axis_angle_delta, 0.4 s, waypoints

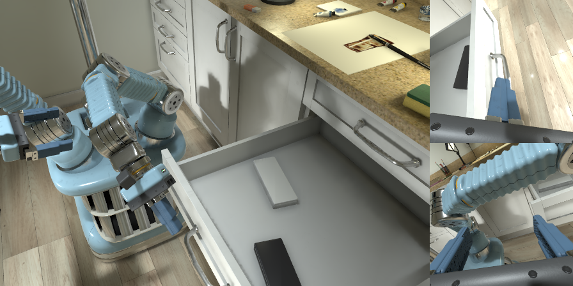R 396 -155 217, -13 97 -21, 96 7 -25, 94. L 701 -3 122, 73 25 -64, -22 -80 -56, 0. Camera 1110 -117 710, -67 34 -66, 46 89 -1

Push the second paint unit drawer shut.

right position: 0.0 0.0 0.0; rotation: -0.48 -0.59 -0.65 0.1
left position: -0.5 2.6 -3.5; rotation: 0.99 0.10 0.11 5.7
